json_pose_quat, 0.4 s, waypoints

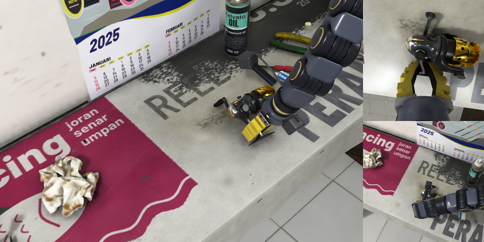R 493 205 22, 21 -38 -90, -96 -27 -11, 12. Camera 785 619 564, -23 -66 -72, -92 39 -6
{"arm": {"position": [0.493, 0.205, 0.022], "rotation": [0.088, 0.769, -0.599, 0.205], "gripper": 0.012}}

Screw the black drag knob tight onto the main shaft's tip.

{"arm": {"rotation": [0.089, 0.766, -0.602, 0.206], "gripper": 0.006}}
